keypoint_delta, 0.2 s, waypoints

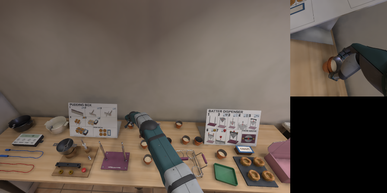R -135 890 763, 16 98 13, -60 0 80, 54, tips 15 9 125, 21 81 125, 4 76 126. Base. Head -10 37. Camera 947, 0 60 80, 100 0 0

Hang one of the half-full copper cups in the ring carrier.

R500499499497500506505501496t500506500i500496500m500499500 B500500500
